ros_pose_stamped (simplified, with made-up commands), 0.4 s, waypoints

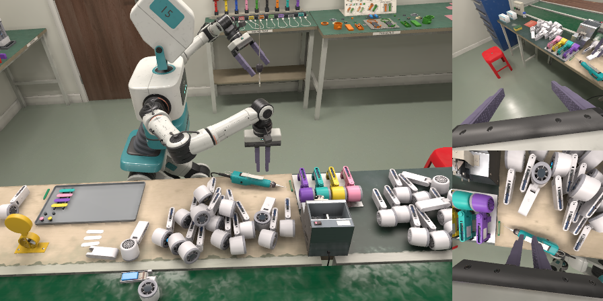R 466 -398 868, 0 0 -100, -100 1 0, 22. L 493 111 1045, 59 -38 -71, -54 -84 0, 128. Base. Camera 385 -1424 1752, -4 79 -61, 100 0 -6
right_pose: {position: {x: 0.4659, y: -0.3980, z: 0.8675}, orientation: {x: -0.702, y: 0.712, z: -0.002, w: 0.000}}
right_gripper: {position: 0.0218}
left_pose: {position: {x: 0.4931, y: 0.1111, z: 1.0445}, orientation: {x: 0.886, y: -0.259, z: 0.367, w: 0.109}}
left_gripper: {position: 0.1280}
base: {forward: 0.0000, left: 0.0000, turn_left: 0.000}

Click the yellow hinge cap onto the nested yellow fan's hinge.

right_pose: {position: {x: 0.4653, y: -0.3980, z: 0.8680}, orientation: {x: -0.702, y: 0.712, z: -0.002, w: 0.001}}
left_pose: {position: {x: 0.4924, y: 0.1112, z: 1.0450}, orientation: {x: 0.886, y: -0.259, z: 0.368, w: 0.109}}
base: {forward: -0.1146, left: 0.0001, turn_left: -0.004}
